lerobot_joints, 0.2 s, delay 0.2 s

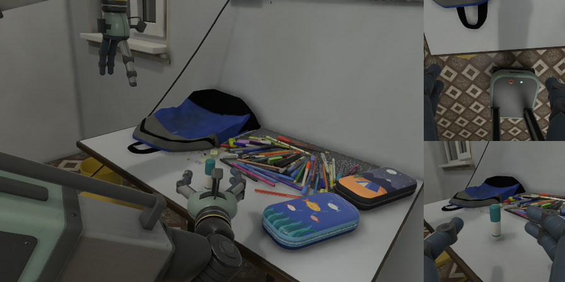R joints 15 60 89 102 -68 -32, 635 -96 103, 64 76 -1, 77 -64 0, 79, tips 0 -49 145, 12 48 146, -12 47 147. L joints 6 105 143 0 -105 84, 590 228 263, 0 0 -100, 0 -100 0, 126, tips 0 75 145, 12 -74 147, -12 -74 147. Torso joints 548. Camera 246 -513 430, 62 68 -39, 75 -66 6
{"right_j1.pos": 14.8, "right_j2.pos": 60.4, "right_j3.pos": 88.9, "right_j4.pos": 102.4, "right_j5.pos": -67.8, "right_j6.pos": -31.9, "right_grip.pos": 63, "right_thumb_x.pos": 0.0, "right_thumb_y.pos": -48.6, "right_thumb_z.pos": 145.3, "right_index_x.pos": 11.5, "right_index_y.pos": 47.6, "right_index_z.pos": 146.4, "right_middle_x.pos": -11.5, "right_middle_y.pos": 47.5, "right_middle_z.pos": 146.7, "left_j1.pos": 6.2, "left_j2.pos": 105.4, "left_j3.pos": 143.2, "left_j4.pos": 0.1, "left_j5.pos": -105.3, "left_j6.pos": 83.8, "left_grip.pos": 100, "left_thumb_x.pos": 0.0, "left_thumb_y.pos": 75.2, "left_thumb_z.pos": 145.4, "left_index_x.pos": 11.5, "left_index_y.pos": -74.1, "left_index_z.pos": 146.5, "left_middle_x.pos": -11.5, "left_middle_y.pos": -74.1, "left_middle_z.pos": 146.5, "t1.pos": 547.7}

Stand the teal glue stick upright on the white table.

{"done": true}
